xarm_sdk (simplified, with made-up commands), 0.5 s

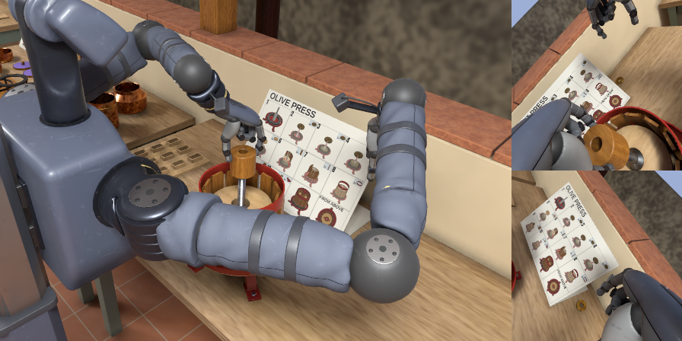R 540 -310 322, 0 0 -100, 82 57 0, 49, tips 15 3 124, 15 91 125, 6 44 74, -10 40 66, -21 39 59. L 383 -86 305, 0 0 -100, -95 32 0, 33, tips 15 -14 124, 15 -80 125, 6 -45 63, -10 -43 56, -22 -42 51. Base. Camera -214 -695 833, 60 57 -56, 71 -70 4
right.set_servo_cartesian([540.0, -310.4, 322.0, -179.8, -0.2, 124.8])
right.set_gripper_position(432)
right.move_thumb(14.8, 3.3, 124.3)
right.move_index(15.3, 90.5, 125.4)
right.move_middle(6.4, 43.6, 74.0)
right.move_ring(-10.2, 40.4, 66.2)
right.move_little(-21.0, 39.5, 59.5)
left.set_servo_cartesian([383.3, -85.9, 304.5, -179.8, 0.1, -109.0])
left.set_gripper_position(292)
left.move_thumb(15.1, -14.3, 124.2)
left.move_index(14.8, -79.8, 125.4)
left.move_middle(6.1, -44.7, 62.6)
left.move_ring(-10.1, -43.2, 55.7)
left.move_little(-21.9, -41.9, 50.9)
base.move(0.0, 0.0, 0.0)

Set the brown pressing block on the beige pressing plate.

right.set_servo_cartesian([539.9, -310.6, 322.0, -179.8, -0.2, 124.8])
right.set_gripper_position(434)
right.move_thumb(15.3, 4.2, 124.3)
right.move_index(15.4, 90.6, 125.3)
right.move_middle(6.4, 43.4, 74.0)
right.move_ring(-10.2, 40.5, 66.3)
right.move_little(-20.6, 39.5, 59.5)
left.set_servo_cartesian([381.1, -86.8, 291.5, -180.7, -0.2, -109.0])
left.set_gripper_position(156)
left.move_thumb(17.0, -32.3, 121.2)
left.move_index(16.3, -61.9, 122.6)
left.move_middle(6.1, -44.2, 62.8)
left.move_ring(-10.4, -42.6, 55.8)
left.move_little(-21.2, -41.1, 51.5)
